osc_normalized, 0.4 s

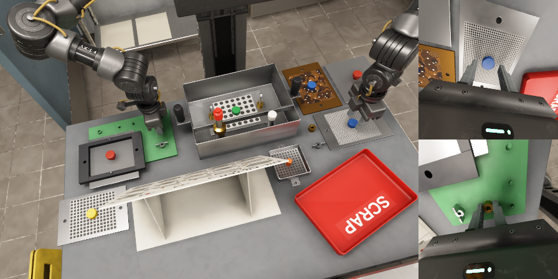R 418 -306 25, 0 1 -100, -100 -6 0, 21. L 529 320 38, -1 0 -100, 100 7 -1, 46. Base. Camera 996 -152 865, -51 0 -86, 16 98 -9

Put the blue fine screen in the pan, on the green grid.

[0.000, 0.000, 0.000, 0.000, 0.000, 0.000, 1.00, 0.001, -0.001, -0.097, 0.000, 0.000, 0.000, 0.17, 0.000, 0.000, 0.000]
